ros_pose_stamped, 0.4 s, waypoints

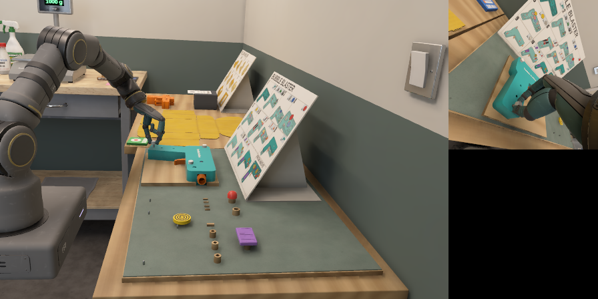R 329 408 72, -1 -19 -98, 95 -31 5, 2, tips 13 29 104, 13 49 105, 6 37 53. Base. Camera 402 -820 442, 11 95 -30, 99 -10 5
pose: {position: {x: 0.3286, y: 0.4079, z: 0.0721}, orientation: {x: 0.808, y: 0.582, z: -0.057, w: 0.074}}
gripper: {position: 0.0021}
thumb: {thumb_x: 0.0131, thumb_y: 0.0286, thumb_z: 0.1041}
index: {index_x: 0.0132, index_y: 0.0493, index_z: 0.1052}
middle: {middle_x: 0.0056, middle_y: 0.0374, middle_z: 0.0532}
base: {forward: 0.0000, left: 0.0000, turn_left: 0.000}

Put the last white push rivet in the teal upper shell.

pose: {position: {x: 0.3286, y: 0.4079, z: 0.0661}, orientation: {x: 0.808, y: 0.582, z: -0.057, w: 0.074}}
gripper: {position: 0.0000}
thumb: {thumb_x: 0.0141, thumb_y: 0.0419, thumb_z: 0.0994}
index: {index_x: 0.0152, index_y: 0.0365, index_z: 0.1002}
middle: {middle_x: 0.0055, middle_y: 0.0374, middle_z: 0.0531}
base: {forward: 0.0002, left: -0.0007, turn_left: 0.000}
